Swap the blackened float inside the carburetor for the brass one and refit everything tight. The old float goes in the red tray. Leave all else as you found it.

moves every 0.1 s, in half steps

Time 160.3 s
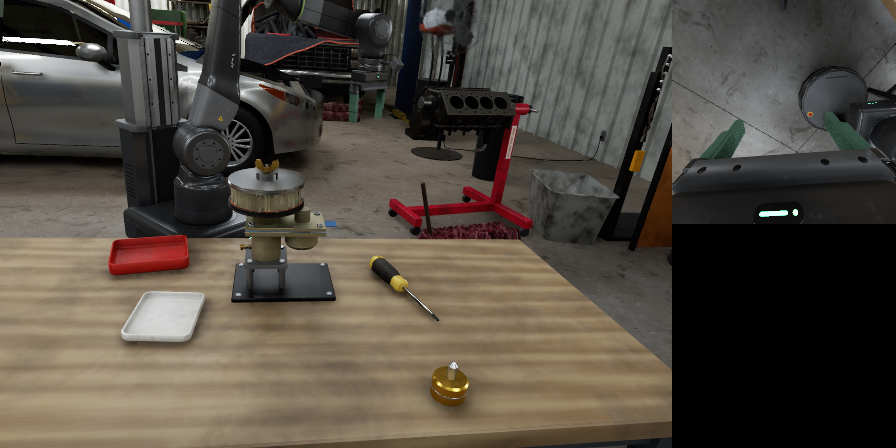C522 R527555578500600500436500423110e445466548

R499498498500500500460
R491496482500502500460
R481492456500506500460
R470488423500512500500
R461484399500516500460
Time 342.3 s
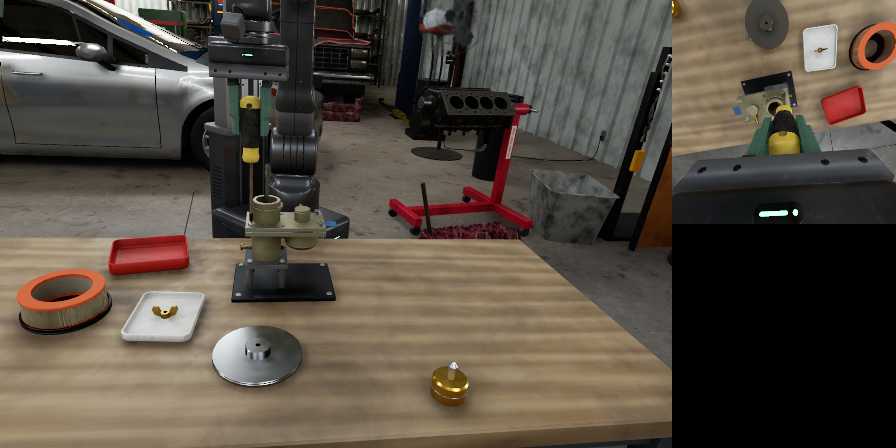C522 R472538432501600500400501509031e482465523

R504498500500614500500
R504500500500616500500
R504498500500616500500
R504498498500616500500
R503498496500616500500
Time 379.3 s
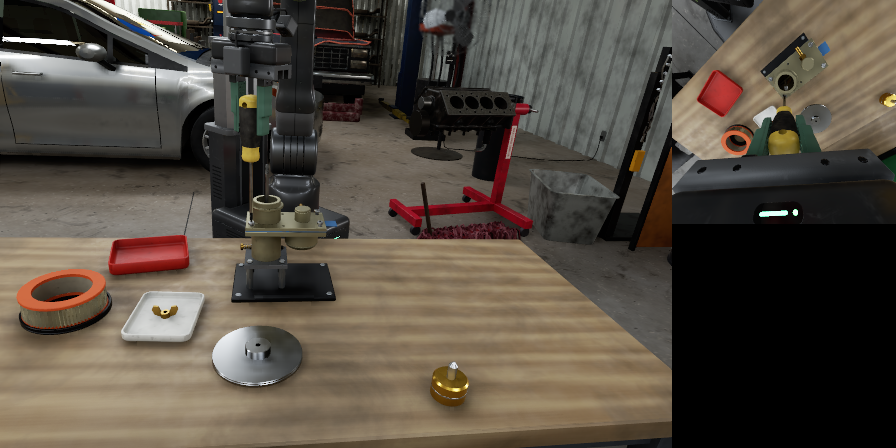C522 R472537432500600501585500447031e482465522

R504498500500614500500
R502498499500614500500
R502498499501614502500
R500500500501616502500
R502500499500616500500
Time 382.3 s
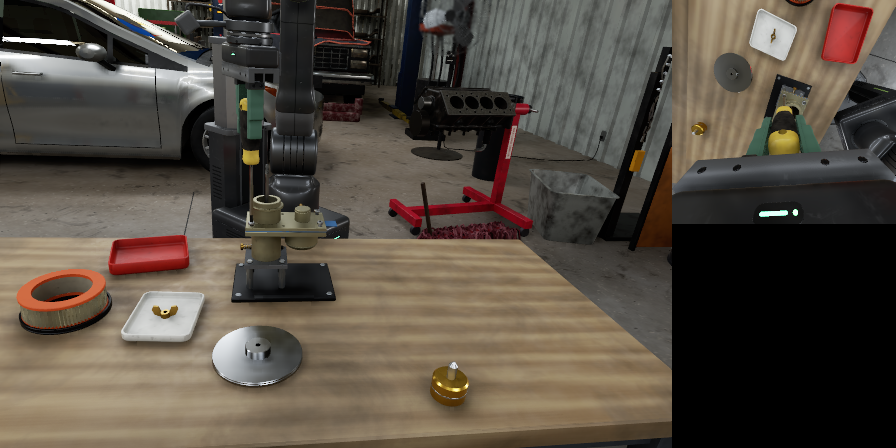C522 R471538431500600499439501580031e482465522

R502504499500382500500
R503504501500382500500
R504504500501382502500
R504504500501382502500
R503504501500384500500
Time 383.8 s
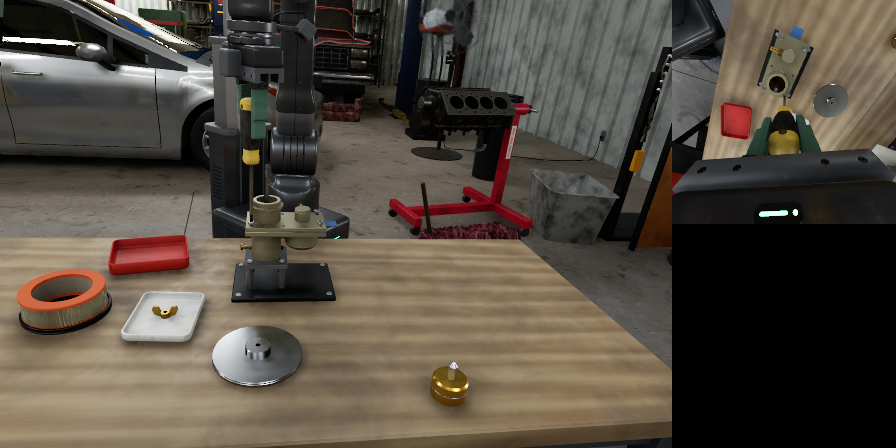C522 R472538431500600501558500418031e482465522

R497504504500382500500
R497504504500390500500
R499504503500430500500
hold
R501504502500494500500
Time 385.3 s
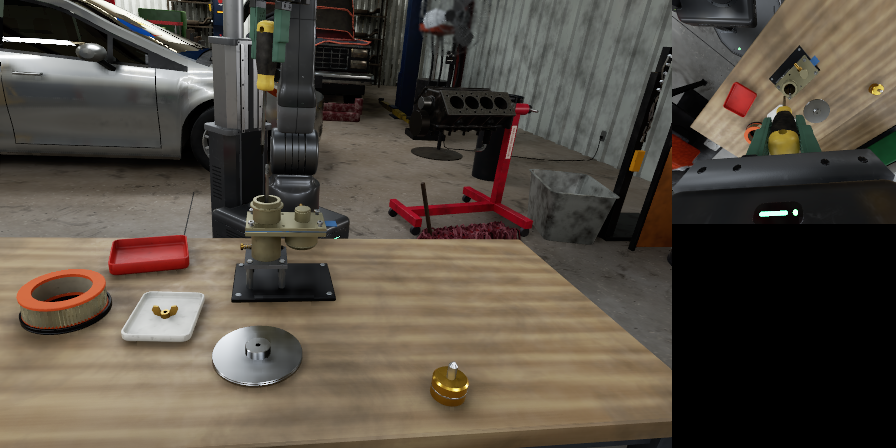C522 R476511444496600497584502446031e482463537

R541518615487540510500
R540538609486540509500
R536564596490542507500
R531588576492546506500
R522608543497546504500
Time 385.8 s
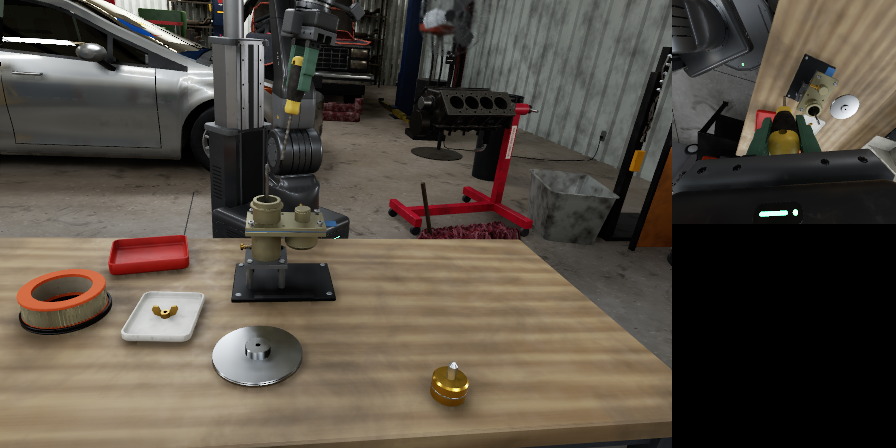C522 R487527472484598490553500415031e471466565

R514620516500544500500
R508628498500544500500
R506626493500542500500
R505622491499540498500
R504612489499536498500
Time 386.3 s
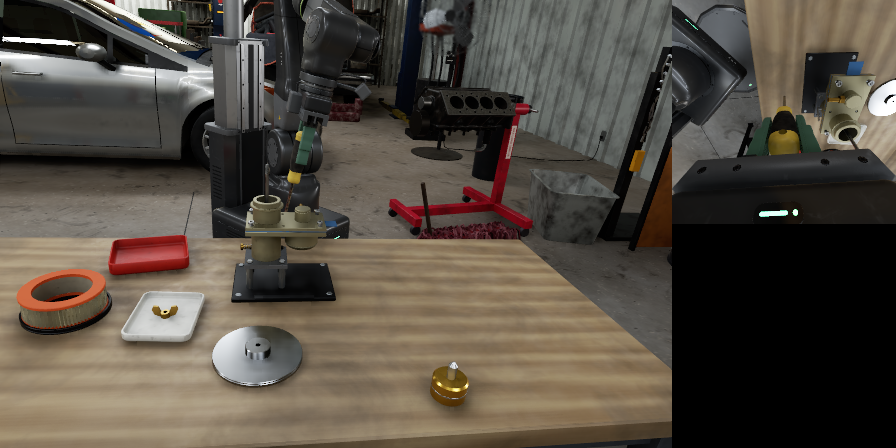C522 R488561471482598497517500401031e475464554

R501586493500524500500
R501558497500512500500
R500528500500506500500
R501508502
hold
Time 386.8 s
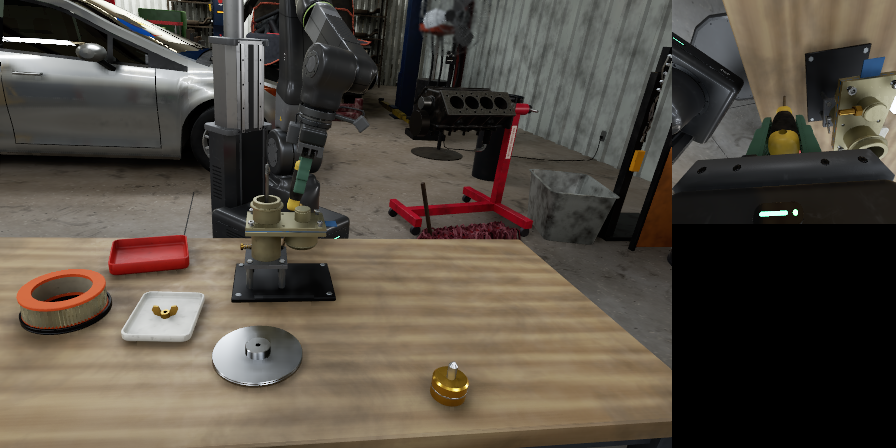C522 R489572470481598499507501400031e480463545

hold
R528510502500500496507
R555524505499500489500
R578542505501500484507
R585556506502500481500
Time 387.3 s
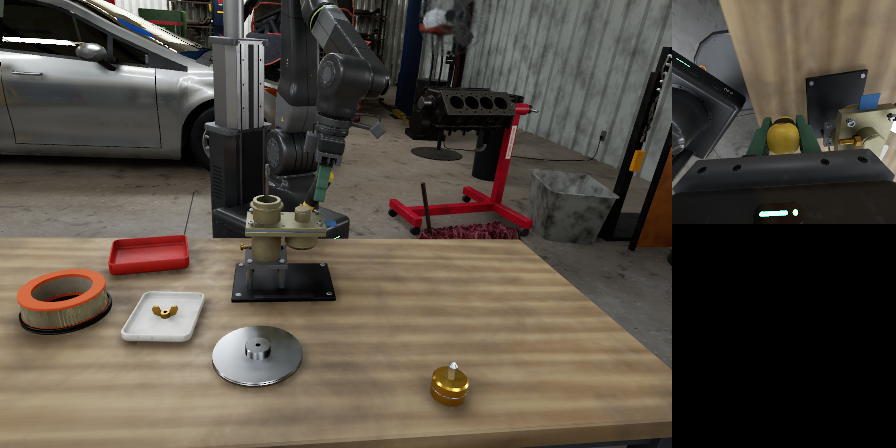C522 R501577471488599499507500400032e482463541

R582568505502500481500
R574572507502500481500
R562580506501500484500
R554582506499500489500
R537576504
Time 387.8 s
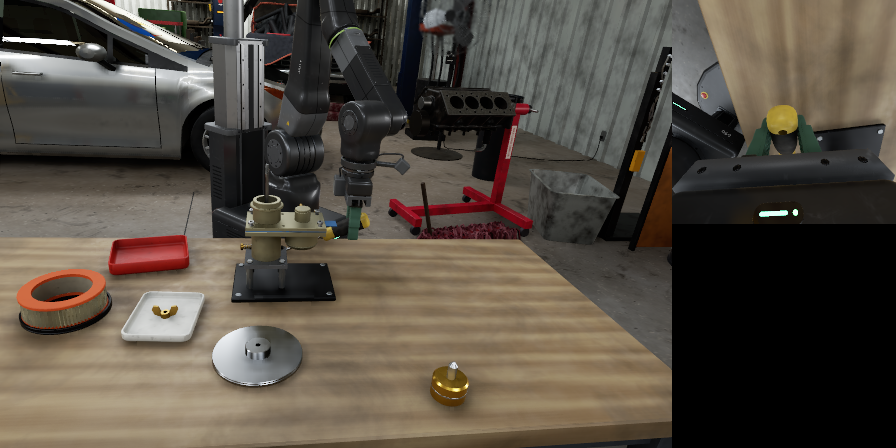C522 R518598472499600500507500400032e495466526

R524562504
R514546502
R510534502
R505518502
hold
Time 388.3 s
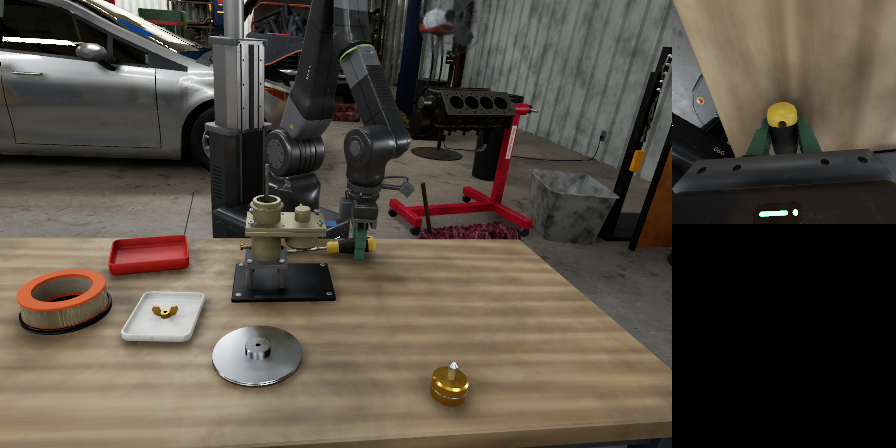C522 R521607472500600500507500400032e504469517

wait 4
R497500499
hold
hold
hold
R501498502500500500510
R501498502500500500504
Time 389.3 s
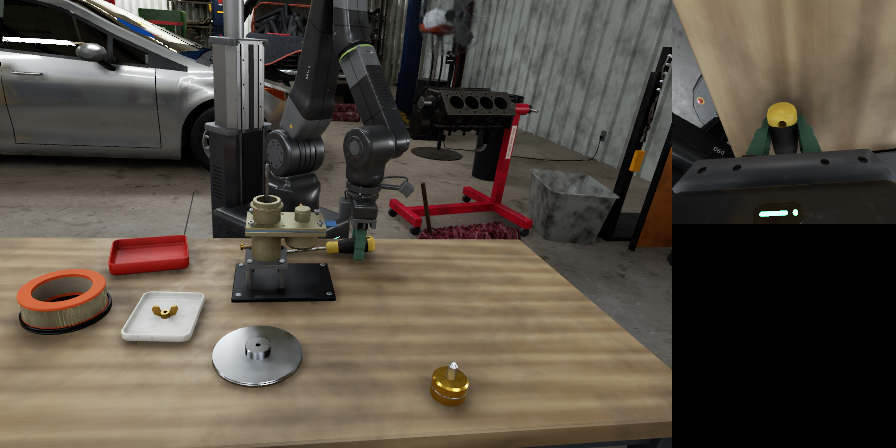C522 R521607472500600500507500400032e504469517

hold
hold
hold
hold
R498500501500500500516
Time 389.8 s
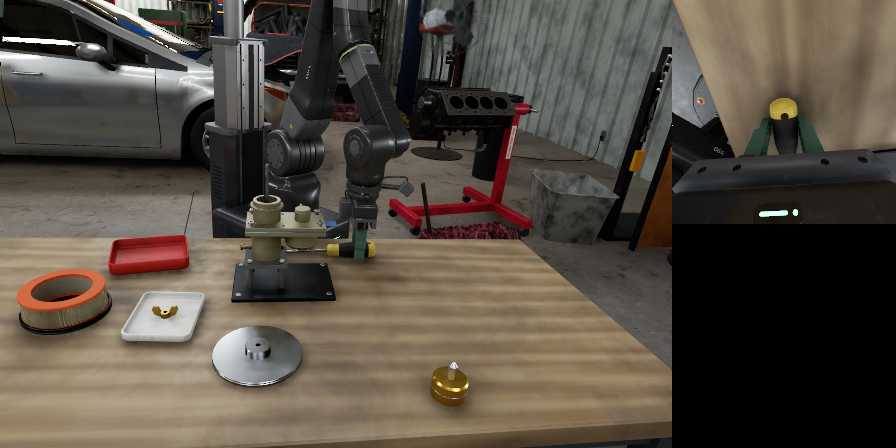C522 R521607472500600500507500400036e504469517

hold
hold
hold
hold
hold
R500484500
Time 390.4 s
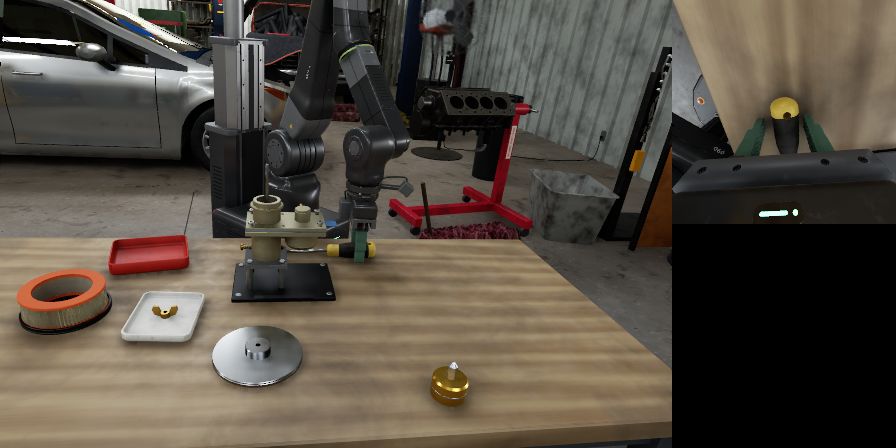C522 R521607472500600500507500400052e504469517

R500458500
R500424500
R497398499
R488382494
R477378484
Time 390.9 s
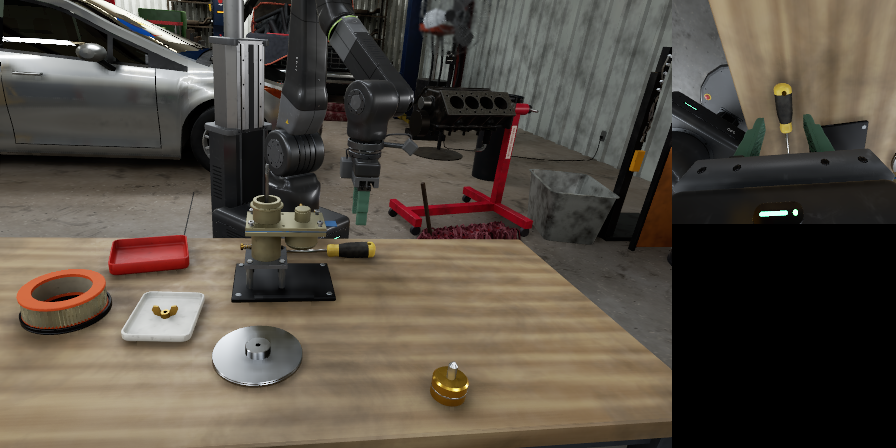C522 R519583471500600500507500400052e490464532

R466386474500514500500
R457400465500538500500
R447414459500562500518
R438426452501580502500
R428438446501588502500
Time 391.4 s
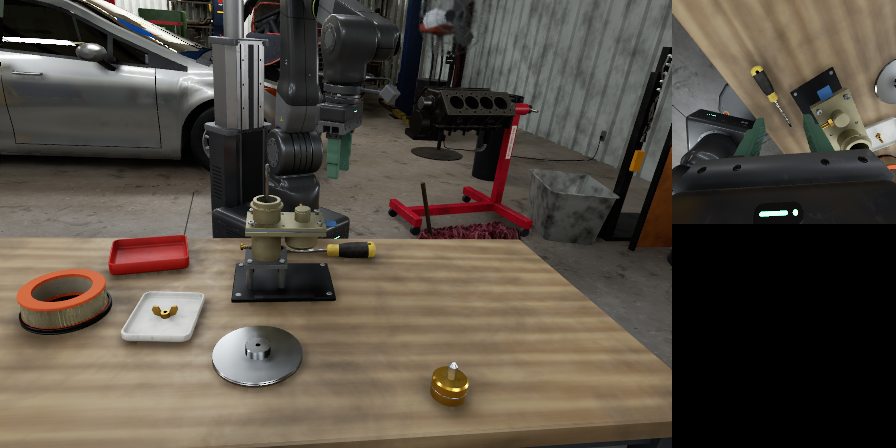C522 R507560462501600500467500406052e481463542

R419446436500590500500
R415450432500590500500
R412452431501590502500
R416462435501586502500
R430478445501578502500
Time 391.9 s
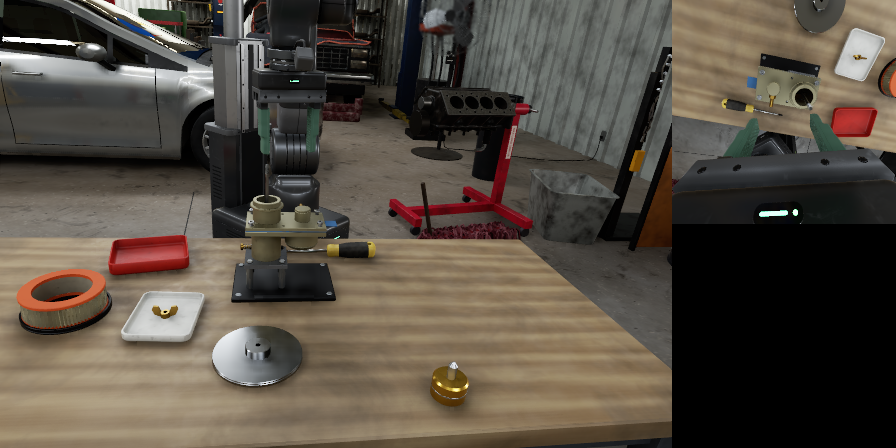C522 R483546443501600500406501467070e483464534

R448508460499558503500
R466540474498532501500
R482572486
R493596494
R500596500
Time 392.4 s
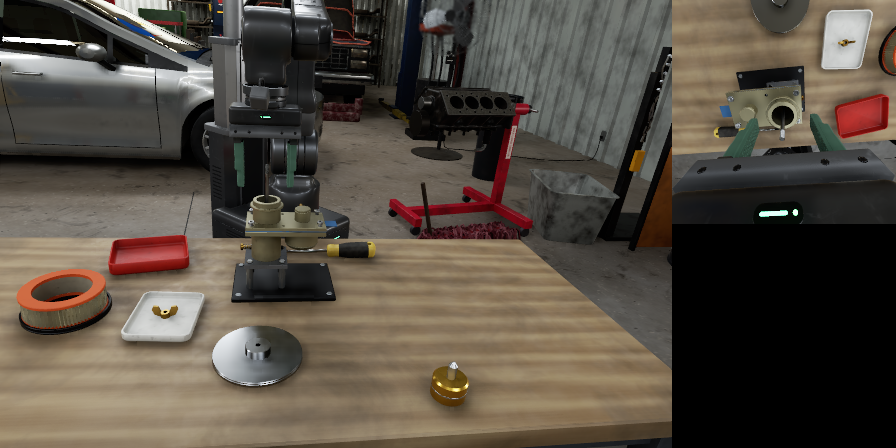C522 R477560438501600500401501487070e483465523

R502572504
R502542504498500501460
R501516502500500500460
R501502502500500500460
hold
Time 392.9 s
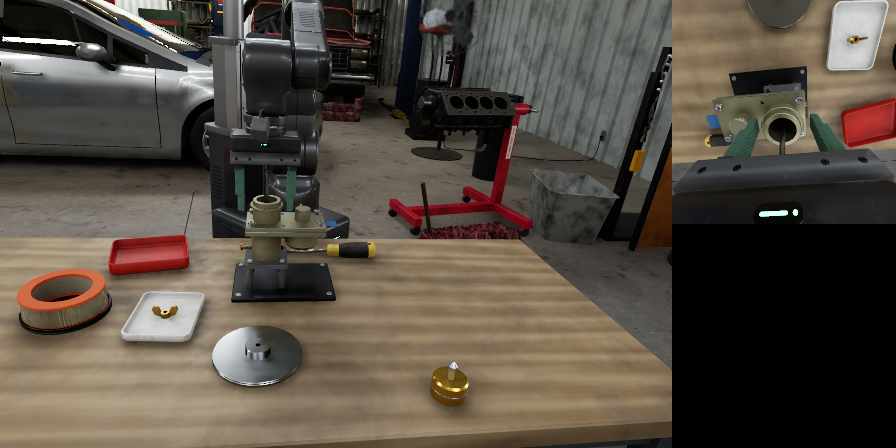C522 R477571438501600500401501487064e484466518

hold
R499498503500500500460
R499498503500500500490
R499498503500500500490
R499498503500500500490
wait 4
R499474503
R499446503
R499414503
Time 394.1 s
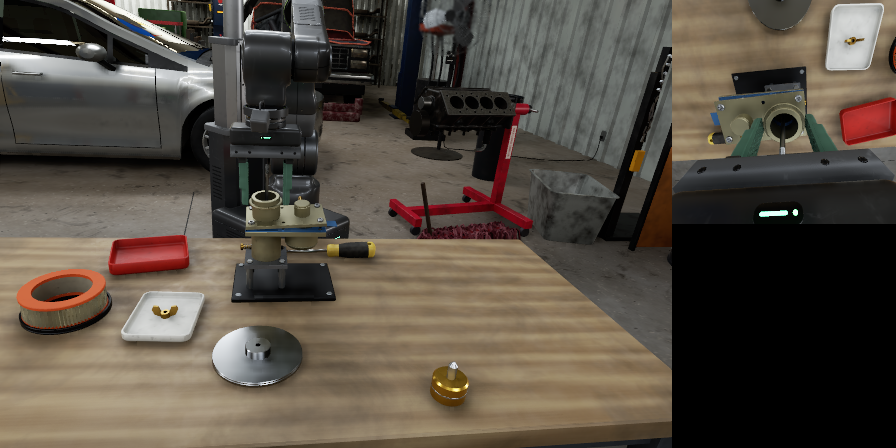C522 R476567438501600500401501488057e483466521

R503386505
R504378503500500500460
R504416498500500500460
R502464499500500500460
hold
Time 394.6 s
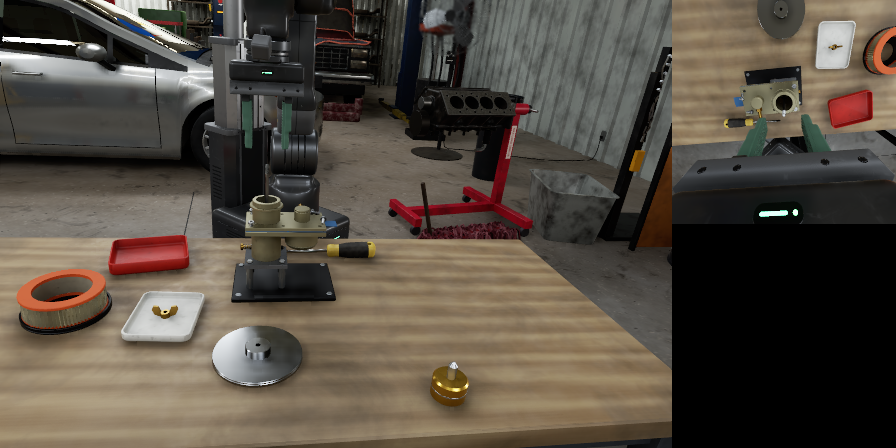C522 R477544438501600499401500487040e482464529

R500500500502500499460
hold
hold
hold
R522508505500506500520
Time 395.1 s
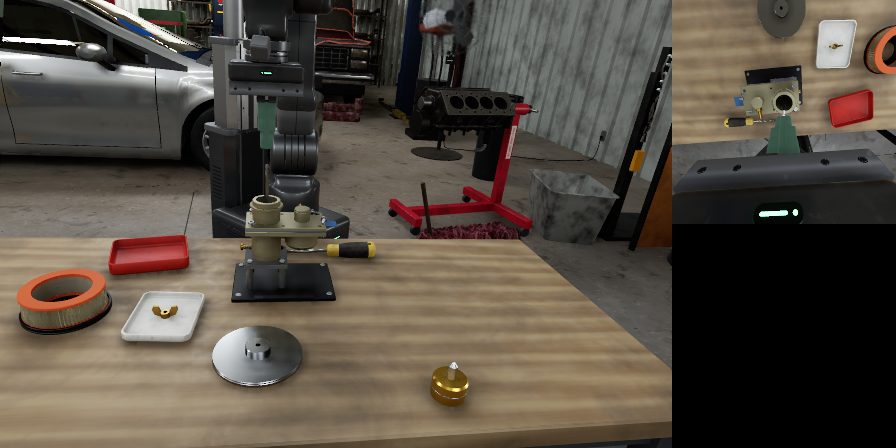C522 R477544438501600500401501487000e482464528

R545518507500514500500
R567528510500518500500
R578536512500522500500
R579548513501526502500
R572558512501526502500
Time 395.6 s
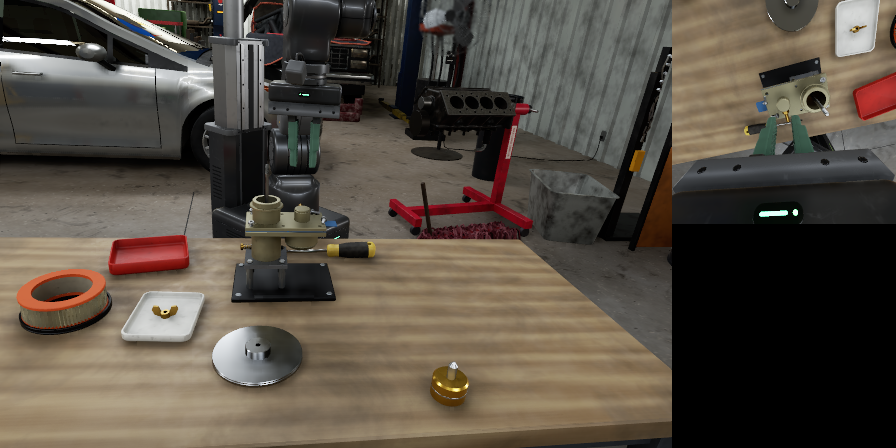C522 R494553440500600500400500506020e485465527

R553570508500516500500
R534574506499506498500
R517564503
R505544502
R501522502
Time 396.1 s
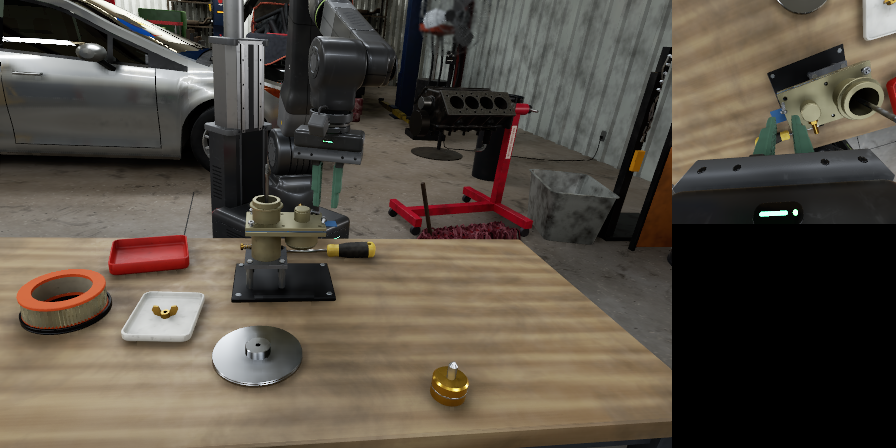C522 R502569441500600500401500513020e489466521

hold
hold
hold
R499512503
R499524503498498501500
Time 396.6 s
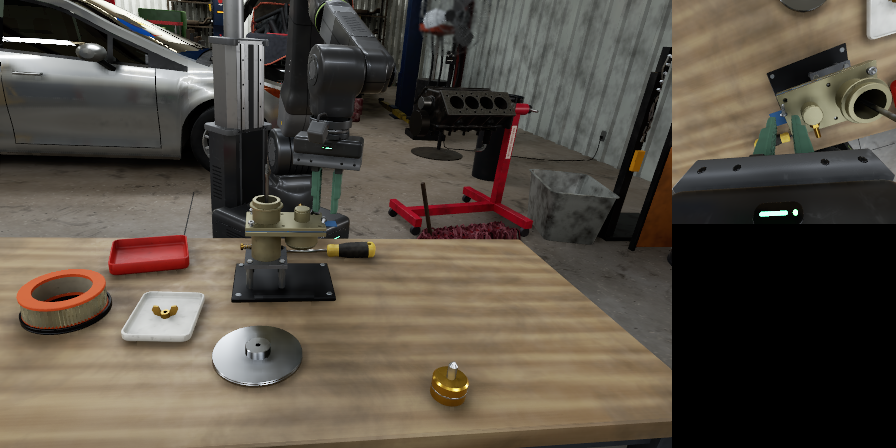C522 R502572441500600500401500513020e490466520

R498524501
R499516503
R499510503
hold
hold
R500498500500500500480
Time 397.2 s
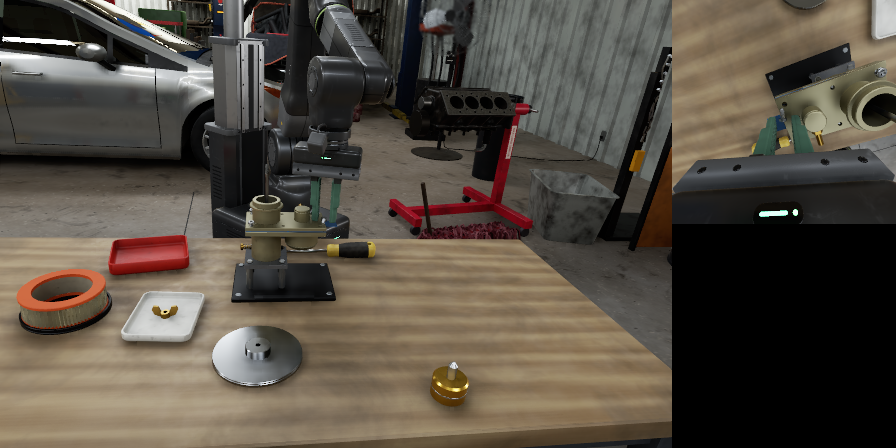C522 R502576442500600499401500512020e490467519

hold
hold
hold
hold
hold
R499476503509488509500
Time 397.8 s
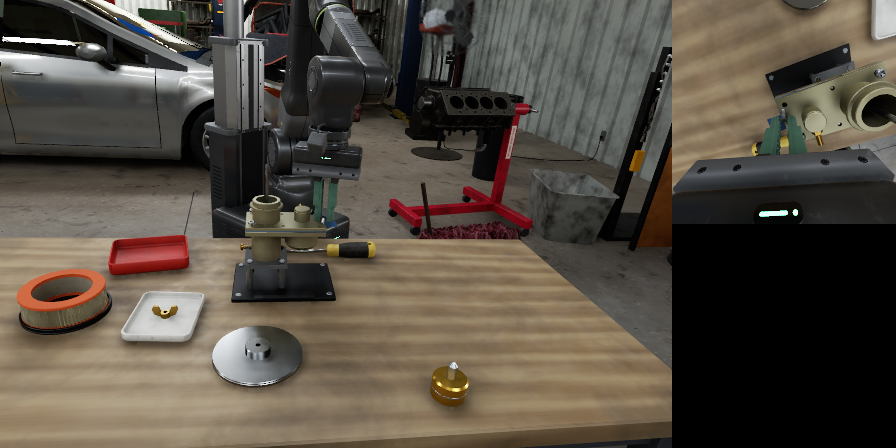C522 R502576441500600500401500512009e490467518

R496456502516474519500
R496460500522462527500
R494476501526456532500
R495486498530454535500
R495486498530454535500
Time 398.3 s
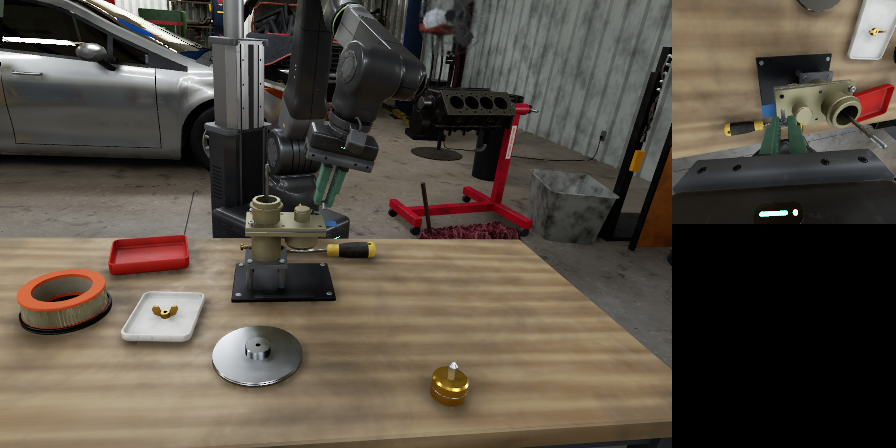C522 R501567441473595515406477476009e496469511

R496486497528452536500
R496486497527452534500
R496488495527454534500
R494490496528454536500
R496492495528454536500
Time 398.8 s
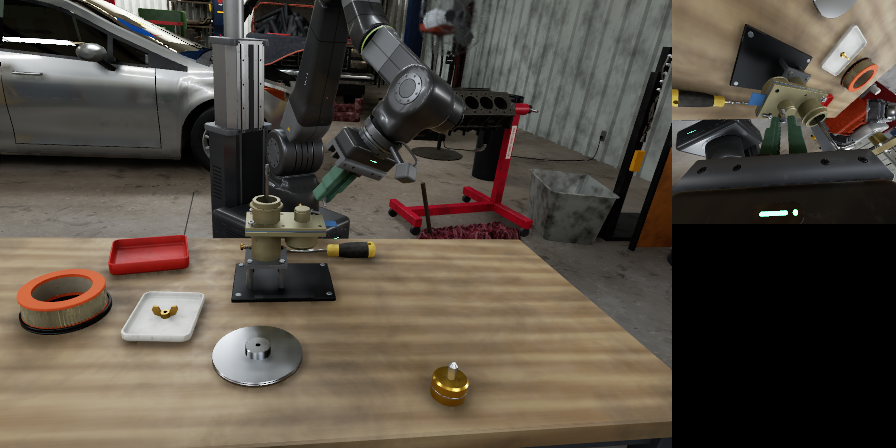C522 R500564439437576518436464432009e507475503

R497494495528454536500
R495498494527454534500
R495500494527454534500
R497502493529454533500
R498504492529454533500
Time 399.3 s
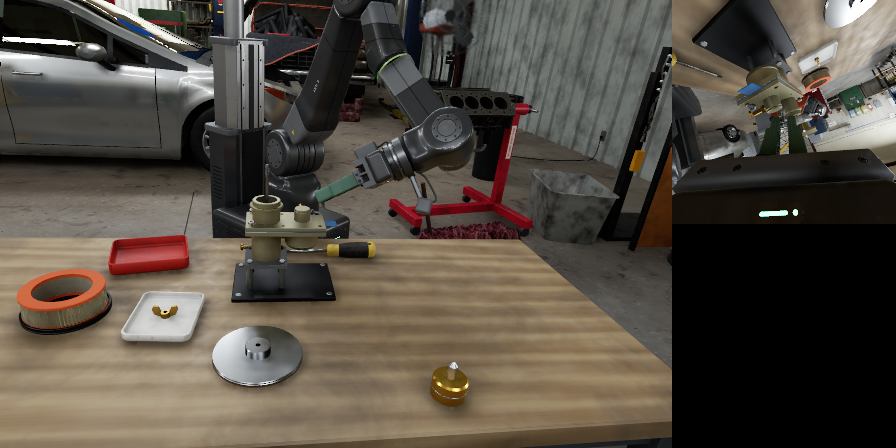C522 R499564437414551504478471407009e516479499

R498506492527454534500
R499506494524454533500
R500508496521464526500
R498512496516474519500
R499518498511480515500
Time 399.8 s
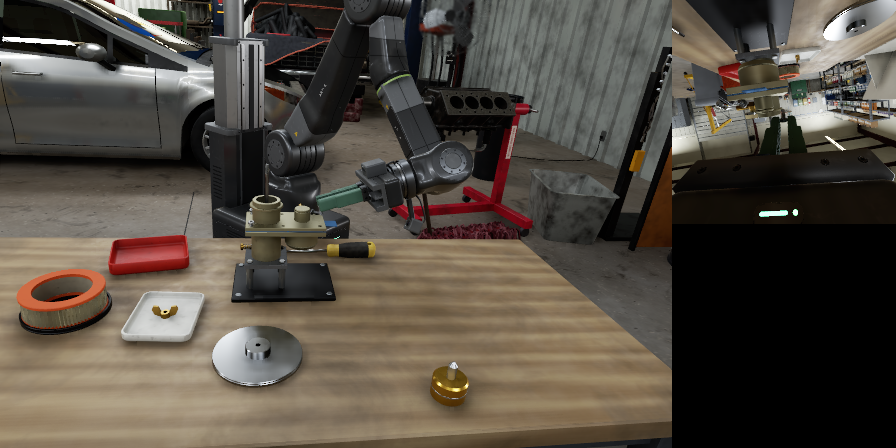C522 R499566435406528479520493402009e521482498

R500520500510484511500
R500514500
hold
R498498501500500500500
hold
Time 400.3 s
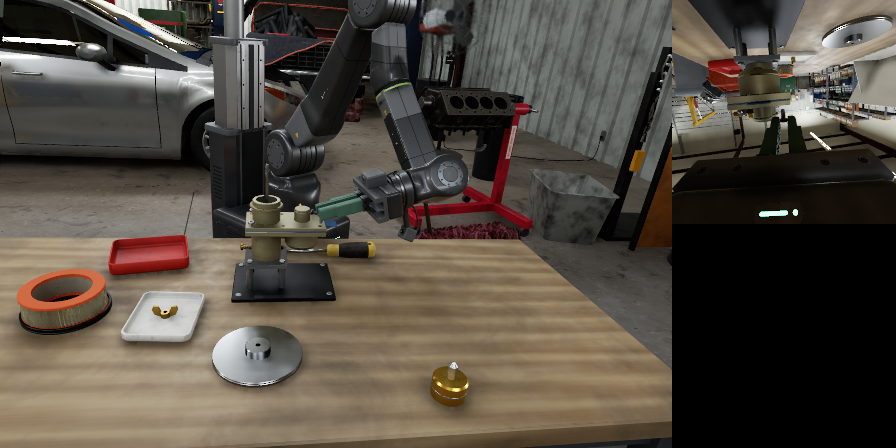C522 R499569435407523471530500405009e523484497

hold
R497500504
R497502504
R499504503
R499504503
R499504503
